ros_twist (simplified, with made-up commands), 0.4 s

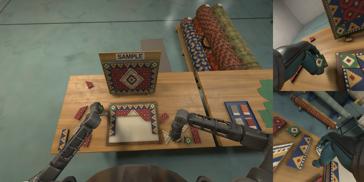R 182 -278 862, 9 0 -100, -99 9 -9, 55, tips 14 11 124, 24 81 125, 6 82 125, -10 40 66. L 356 303 864, 5 2 -100, -88 -48 -5, 45, tips 14 -17 124, 24 -76 125, 6 -76 125, -10 -43 55. Base. Head 0 69. Camera 216 0 1629, 36 0 -93, 0 -100 0

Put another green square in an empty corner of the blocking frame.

right_twist: {linear: {x: -0.079, y: -0.150, z: -0.001}, angular: {x: 0.01, y: 0.11, z: -0.09}}
right_gripper: {position: 0.056}
right_thumb: {thumb_x: 0.000, thumb_y: 0.000, thumb_z: 0.000}
right_index: {index_x: 0.000, index_y: 0.000, index_z: 0.000}
right_middle: {middle_x: 0.000, middle_y: 0.000, middle_z: 0.000}
right_ring: {ring_x: 0.000, ring_y: 0.000, ring_z: 0.000}
left_twist: {linear: {x: -0.269, y: -0.096, z: 0.001}, angular: {x: 0.06, y: -0.05, z: 1.23}}
left_gripper: {position: 0.030}
left_thumb: {thumb_x: 0.000, thumb_y: 0.000, thumb_z: 0.000}
left_index: {index_x: 0.000, index_y: 0.000, index_z: 0.000}
left_middle: {middle_x: 0.000, middle_y: 0.000, middle_z: 0.000}
left_ring: {ring_x: 0.000, ring_y: 0.000, ring_z: 0.000}
cmd_vel: {linear: {x: 0.000, y: 0.000}, angular: {z: 0.000}}
head: {pan: 0.00, tilt: 0.00}
